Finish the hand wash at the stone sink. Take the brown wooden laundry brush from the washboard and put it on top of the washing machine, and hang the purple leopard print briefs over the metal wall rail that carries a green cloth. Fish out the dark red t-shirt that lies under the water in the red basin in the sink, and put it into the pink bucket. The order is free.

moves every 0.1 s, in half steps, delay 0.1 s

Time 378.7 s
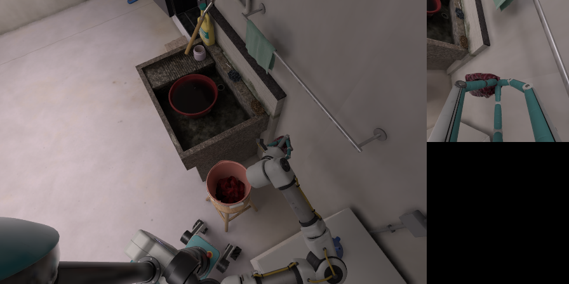C564 R550743370548553570586458473001t500491698i503502700m493504699e562731252

R492360535511502490500
R492360538511502490500
R492360538511504490500
R494362539513504491500
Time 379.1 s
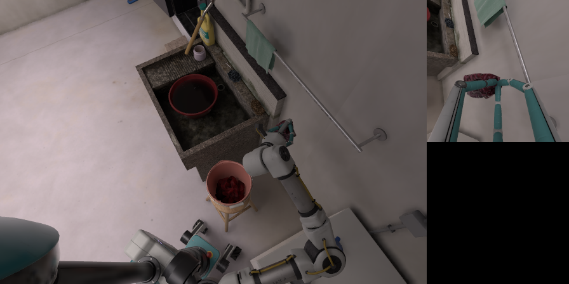C564 R550720377551547572584455469001t500491698i503502700m493504699e559721260

R494362539512502493500
R495362537512502493500
R495362537510502492500
R497362538510502492500
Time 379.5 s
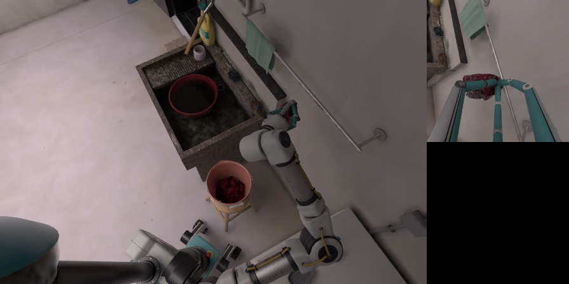C564 R550698383554541574582454465001t500491698i503502700m493504699e553710267

R497362538511504490500
R500362540512504493500
R508370543510502492500
R520382546510502492500
